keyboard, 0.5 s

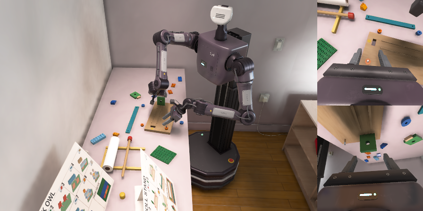R 0 1055 1534, 17 72 67, -96 -1 27, 80. L 29 1092 1291, -73 68 3, 3 -1 100, 50. Base. Camera 1177, 0 60 80, 100 1 0

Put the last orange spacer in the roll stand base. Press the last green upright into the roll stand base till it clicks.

R> a36 r1 w32 k6 e18 j9 z5 L> a109 f18 w39
